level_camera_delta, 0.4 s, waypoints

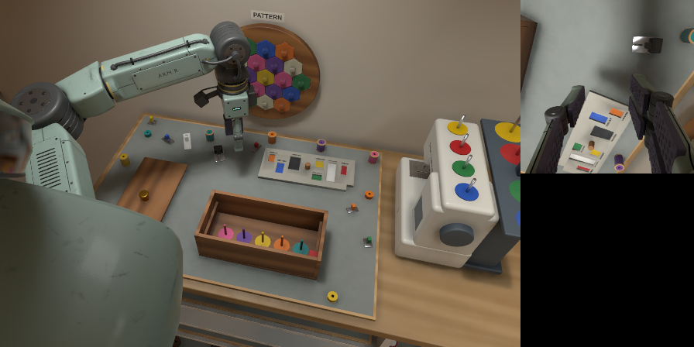R -61 650 682, 0 100 0, -21 0 98, 50. Base. Camera 788, 0 76 65, 100 0 0

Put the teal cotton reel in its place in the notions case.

R411542623501551500500 B500500500
